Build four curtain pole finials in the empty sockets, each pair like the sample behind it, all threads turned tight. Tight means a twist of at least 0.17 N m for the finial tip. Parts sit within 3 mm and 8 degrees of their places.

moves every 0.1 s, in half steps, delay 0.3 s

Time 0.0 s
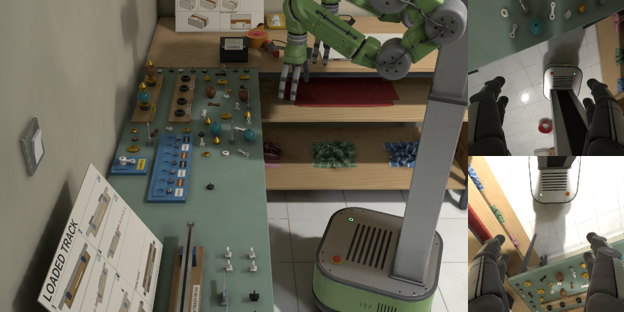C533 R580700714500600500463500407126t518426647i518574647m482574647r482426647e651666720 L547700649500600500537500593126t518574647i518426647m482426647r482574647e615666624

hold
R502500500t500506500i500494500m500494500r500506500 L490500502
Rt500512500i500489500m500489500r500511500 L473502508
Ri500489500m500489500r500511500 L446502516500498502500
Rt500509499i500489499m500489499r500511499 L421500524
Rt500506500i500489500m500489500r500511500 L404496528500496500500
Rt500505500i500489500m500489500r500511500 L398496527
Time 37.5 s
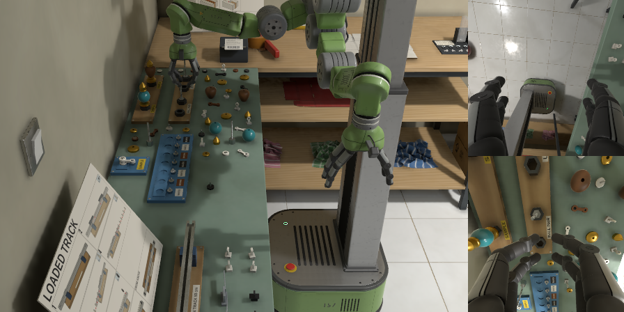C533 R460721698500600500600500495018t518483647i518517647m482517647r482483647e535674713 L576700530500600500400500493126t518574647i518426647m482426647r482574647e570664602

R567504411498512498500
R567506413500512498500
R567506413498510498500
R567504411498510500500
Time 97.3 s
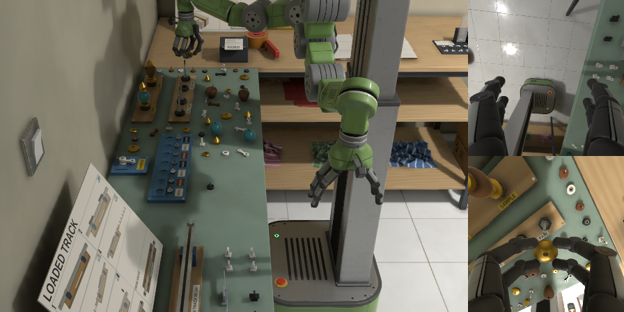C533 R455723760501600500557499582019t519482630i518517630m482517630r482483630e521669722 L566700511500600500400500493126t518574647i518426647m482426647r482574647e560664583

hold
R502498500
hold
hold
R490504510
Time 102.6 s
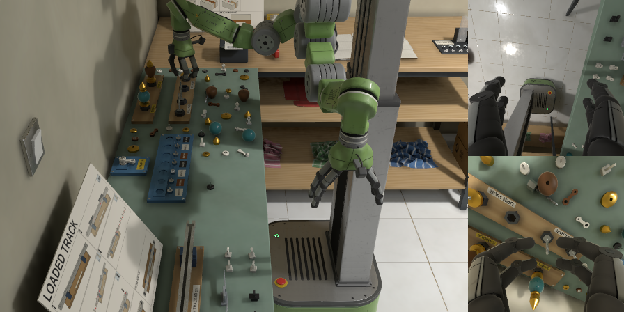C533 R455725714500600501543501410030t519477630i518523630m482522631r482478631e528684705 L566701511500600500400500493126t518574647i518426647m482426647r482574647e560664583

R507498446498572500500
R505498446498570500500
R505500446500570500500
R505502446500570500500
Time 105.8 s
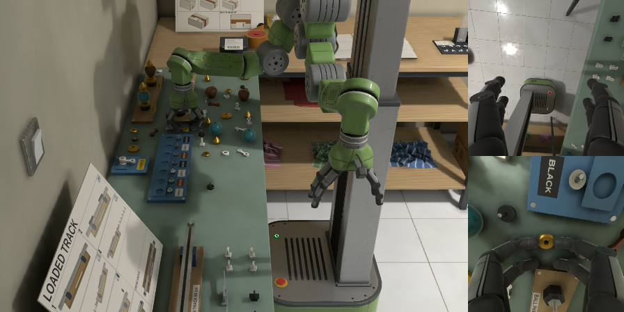C533 R458753675500600500402500482019t519483631i518518631m482517631r482480631e532696695 L566701511500600500400500493126t518574647i518426647m482426647r482574647e560664583

Rt500505498i500492497m500496497r500509497
Ri500493497r500508497
Ri500493497
Rt500504498i500493497m500498499
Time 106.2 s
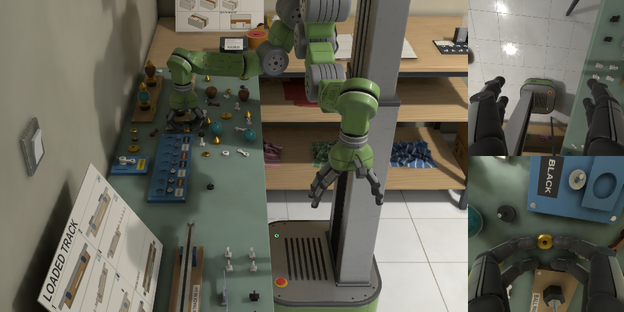C533 R458753675500600500402500482020t519481630i518517630m482514629r482481630e532696695 L566701511500600500400500493126t518574647i518426647m482426647r482574647e560664583

Rt500505498i500492496m500498499
Rm500498499r500501500
R500496502t500506498i500491497m500498500r500502501
R500480504t500504499i500493498m500500501r500500501
R500460506
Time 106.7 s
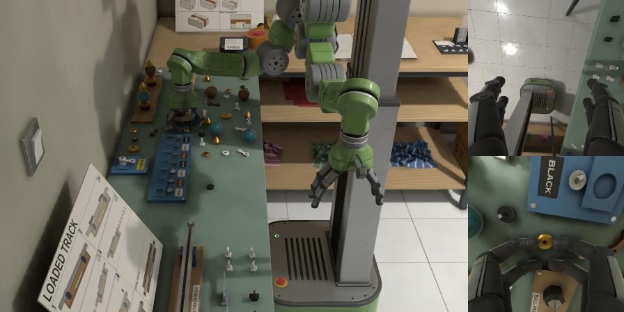C533 R458753675500600500402500482018t519482630i518516630m482510627r482486628e532696695 L566701511500600500400500493126t518574647i518426647m482426647r482574647e560664583

R500430514t499505498i500492497m500500501
R502408522t499506497m500499500r500504498
R500398538t500507496i500492496m500498499r500505497
R498404554
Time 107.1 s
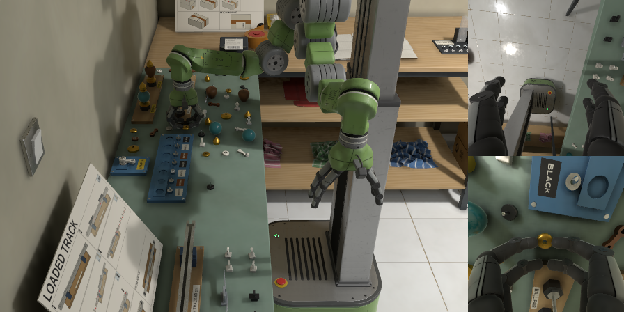C533 R458748675500600500402500482017t519482631i518515631m482510628r482487629e532695695 L566701511500600500400500493126t518574647i518426647m482426647r482574647e560664583

R493428574
R491454594
R491476608
R493488616
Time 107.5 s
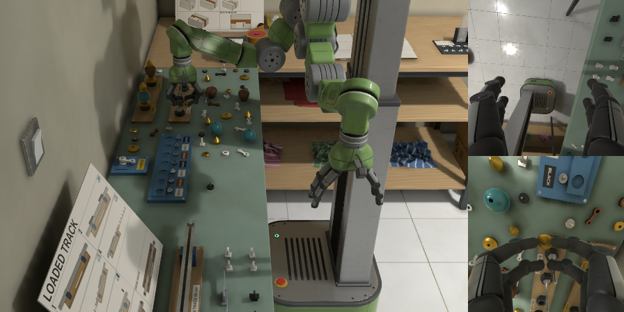C533 R457728684499600500402499482017t519482631i518515630m482508627r482491627e528692697 L566701511500600500400500493126t518574647i518426647m482426647r482574647e560664583

R493494618
R493496618
R491496616
R491496616
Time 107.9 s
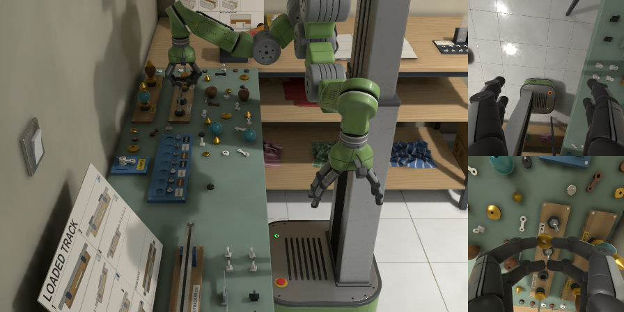C533 R455723706500600499402500482017t519482631i518515630m482508627r482491627e527688704 L566701511500600500400500493126t518574647i518426647m482426647r482574647e560664583

R491496616
R493496616
R493496614
R493496614
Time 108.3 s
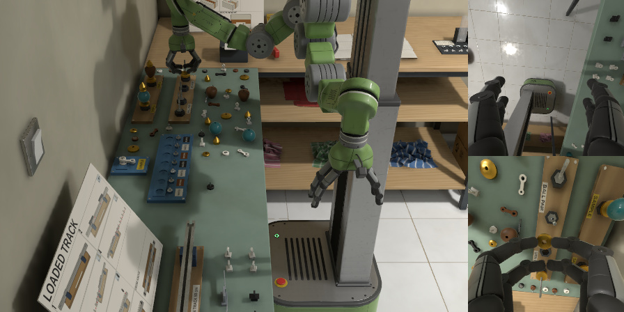C533 R453723731500600499402500482017t519482631i518515630m482508627r482491627e522686713 L566701511500600500400500493126t518574647i518426647m482426647r482574647e560664583

R493496612
R493496604
R493496580
R495496554
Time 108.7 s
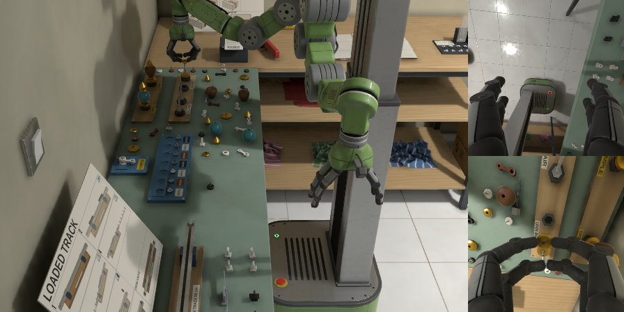C533 R452723752501600499402500482017t519482631i518515630m482508627r482491627e518683721 L566700511500600500400500493126t518574647i518426647m482426647r482574647e560664583

R500496526
R502498508
hold
hold
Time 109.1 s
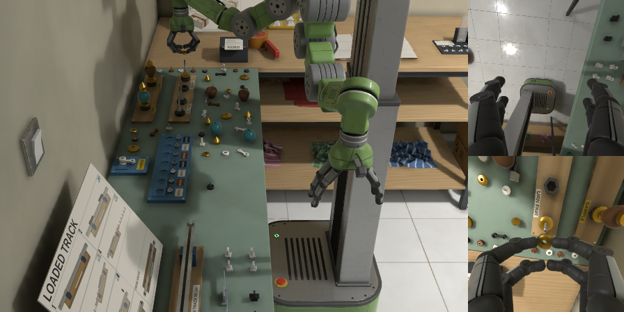C533 R450722770501600499402500482017t519482631i518515630m482508627r482491627e513678730 L566700511500600500400500493126t518574647i518426647m482426647r482574647e560664583

Re508476494
R502498500500500502500t499508495i500492498
R500498500496500498500
R500500500492500488500
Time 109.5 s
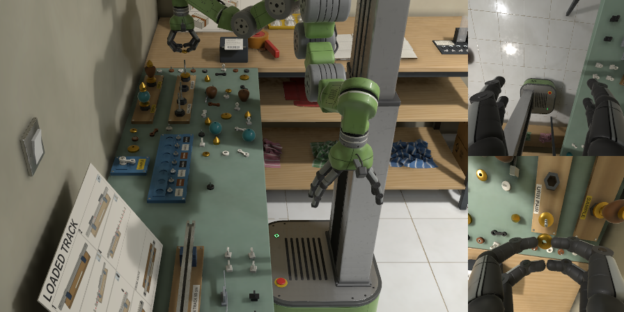C533 R450722770500600500402500482017t519482631i518515630m482508627r482491627e513678730 L566700511500600500400500493126t518574647i518426647m482426647r482574647e560664583

R500500502488500482500
R500502502484500480500i500491495
R500500500488500486500
R502500500494500494500
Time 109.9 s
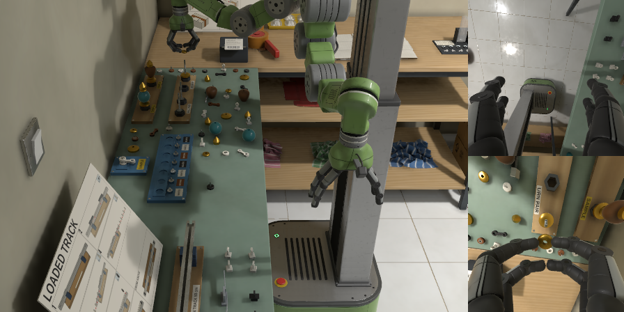C533 R450722770505600496402505482017t518483631i518515632m482508627r482491627e509674733 L566700511500600500400500493126t518574647i518426647m482426647r482574647e560664583

hold
hold
hold
hold
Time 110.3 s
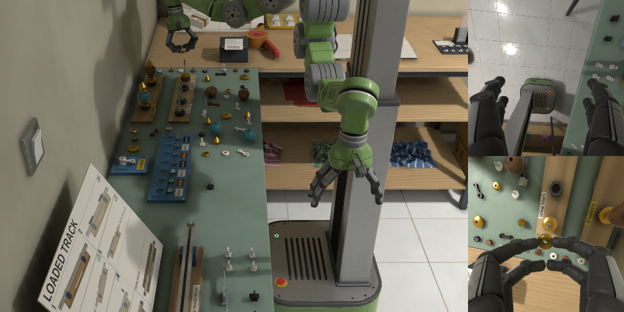C533 R450723770514598489403512481017t518483631i518515631m482508627r482491627e506670735 L566700511500600500400500493126t518574647i518426647m482426647r482574647e560664583

R504506484
R506514472
R506520474
R502520486
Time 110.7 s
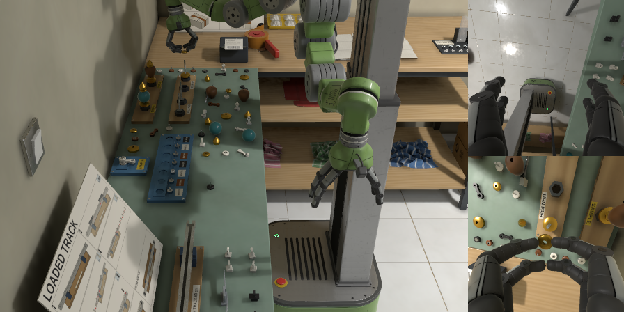C533 R450723770513598489402511481017t518483631i518515631m482508627r482491627e506671735 L566700511500600500400500493126t518574647i518426647m482426647r482574647e560664583

R502520496
R502518500
R502520500
R502524500
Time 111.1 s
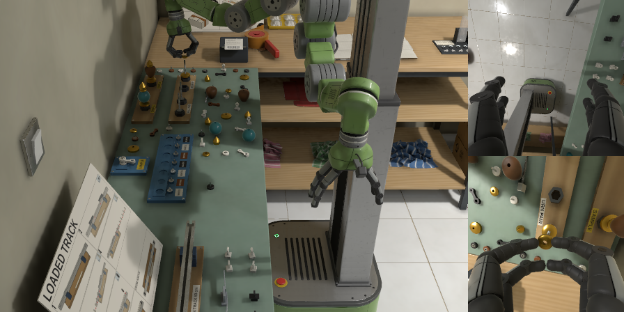C533 R451727766514598489402511481017t518483631i518515631m482508627r482491627e507674733 L566700511500600500400500493126t518574647i518426647m482426647r482574647e560664583

R502540500
R502554500
R502550500t501506498i500489495m500496499r500503500
R502540500t500503500i500493497m500497499r500502500
